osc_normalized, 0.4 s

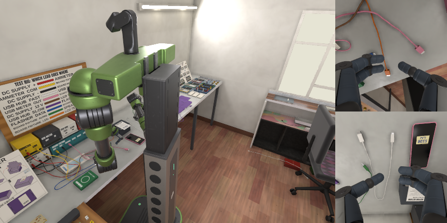R 258 -449 928, 0 0 -100, 18 98 0, 28, tips 0 -23 129, 12 22 130, -12 22 130. L 321 -136 881, 0 6 -100, -79 -62 -4, 27, tips 0 22 129, 12 -22 131, -12 -21 131. Base. Camera -372 690 1757, 28 -82 -50, -94 -33 2

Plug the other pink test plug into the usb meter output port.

[0.000, 0.000, 0.000, 0.000, 0.000, 0.000, 0.55, 0.000, 0.000, 0.000, 0.000, 0.000, 0.000, 0.000, 0.000, 0.000, -0.131, -0.104, -0.033, 0.008, -0.003, 0.450, 0.57, 0.000, 0.000, 0.000, 0.000, 0.000, 0.000, 0.000, 0.000, 0.000, 0.000, 0.000, 0.000]
